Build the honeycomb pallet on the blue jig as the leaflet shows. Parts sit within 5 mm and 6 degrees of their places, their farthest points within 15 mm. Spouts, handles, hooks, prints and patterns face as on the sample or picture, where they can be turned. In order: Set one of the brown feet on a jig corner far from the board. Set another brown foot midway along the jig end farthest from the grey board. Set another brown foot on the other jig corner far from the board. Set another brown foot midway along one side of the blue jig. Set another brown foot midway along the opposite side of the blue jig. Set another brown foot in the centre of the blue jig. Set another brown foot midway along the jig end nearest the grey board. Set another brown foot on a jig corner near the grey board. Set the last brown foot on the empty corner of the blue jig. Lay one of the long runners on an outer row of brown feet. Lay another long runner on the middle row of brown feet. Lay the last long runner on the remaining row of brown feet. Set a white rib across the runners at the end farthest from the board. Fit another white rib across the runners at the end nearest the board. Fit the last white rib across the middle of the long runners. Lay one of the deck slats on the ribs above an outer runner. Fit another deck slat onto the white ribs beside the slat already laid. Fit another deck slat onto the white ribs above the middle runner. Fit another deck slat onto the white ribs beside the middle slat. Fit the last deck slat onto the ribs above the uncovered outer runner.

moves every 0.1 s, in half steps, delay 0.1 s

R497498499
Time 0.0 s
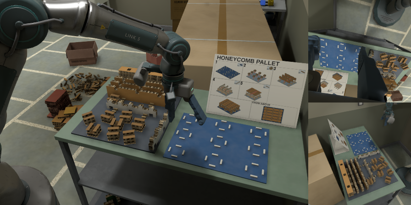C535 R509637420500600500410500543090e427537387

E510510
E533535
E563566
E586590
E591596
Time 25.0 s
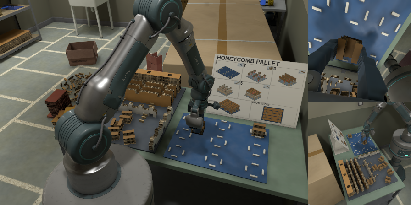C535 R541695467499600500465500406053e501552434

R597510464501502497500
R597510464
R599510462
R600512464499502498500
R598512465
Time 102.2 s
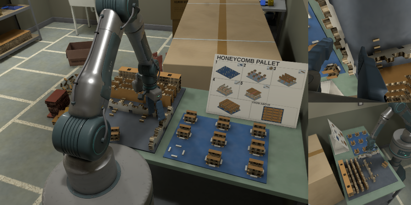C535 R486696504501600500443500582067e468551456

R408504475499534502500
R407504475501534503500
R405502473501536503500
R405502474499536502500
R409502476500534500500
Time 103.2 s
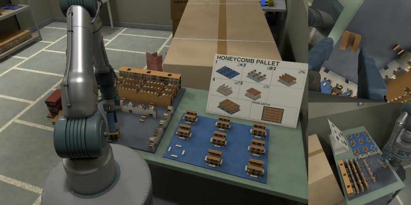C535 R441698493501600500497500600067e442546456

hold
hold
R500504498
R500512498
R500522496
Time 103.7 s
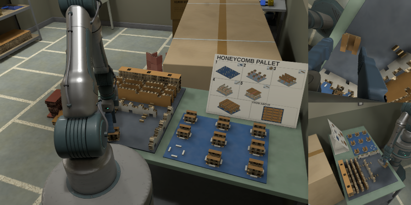C535 R441699492500600500497500600067e441547456

R498530496
R498534496
R500532494
R500522494
R500510494
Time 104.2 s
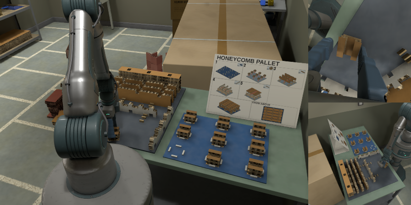C535 R440707492500600500497500600067e441553462

hold
hold
R500498498500500500482
hold
hold
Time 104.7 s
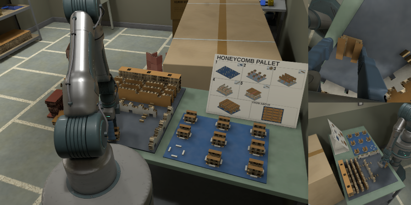C535 R441709491500600500497500600066e441554464

hold
hold
hold
R498496498502500500493
R498496498502500500504
hold
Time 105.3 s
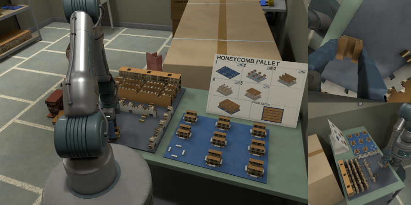C535 R441709492500600500497500600053e441554464

R500498498
hold
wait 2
R500490496
R502478496
R508460494500502500500
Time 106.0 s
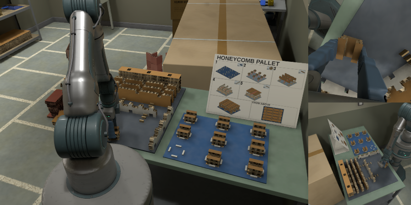C535 R441708491500600501497499600053e441553463

R520448489500504500500
R546448479500506500500
R572458471500510500500
R590468466500514500500
R597474462498516500500
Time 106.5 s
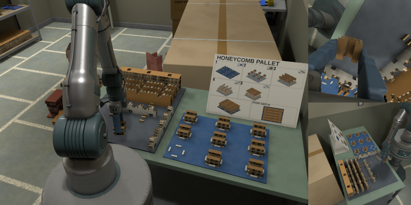C535 R453696487499600501503499600053e448544453

R598476459498516498500
R599478460500514498500
R600480460500514498500
R599484460500516498500
R601490461500516498500
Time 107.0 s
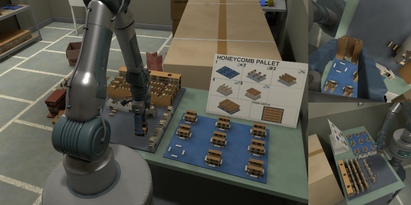C535 R480691477499600501518499598053e464539443

R600500460500516498500
R598514461497516497500
R594526463497514497500
R588542466499512498500
R579552470501512497500
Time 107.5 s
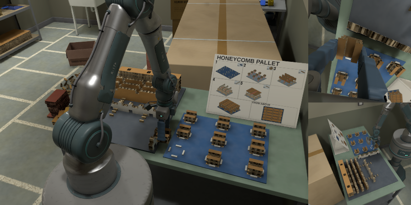C535 R506694467499600500531500595053e481542438

R558552478499510498500
R537544484499506498500
R518530491
R505516496
R499506498
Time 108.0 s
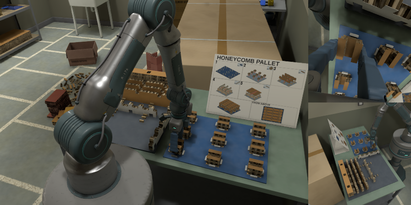C535 R517706463500600500537500593053e495552440

hold
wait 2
R499500498
R499504498
R499510498
R499514498
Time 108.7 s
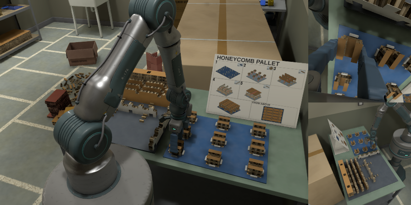C535 R517707463500600500537500593053e496553441

R501512497
R501506497
hold
hold
R499500498500500500510
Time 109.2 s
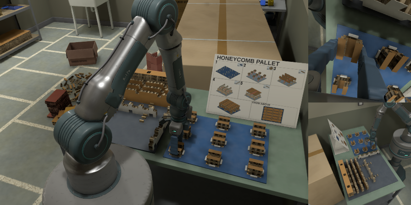C535 R517710463500600500537500593053e497555442

hold
hold
hold
hold
hold
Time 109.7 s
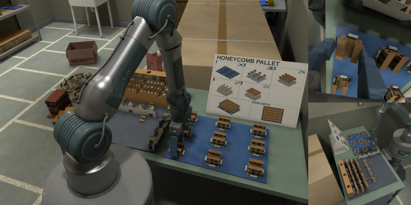C535 R517710463500600500537500593064e497556442

R499492498
R500486500
R500472500
R497456503
R490440513
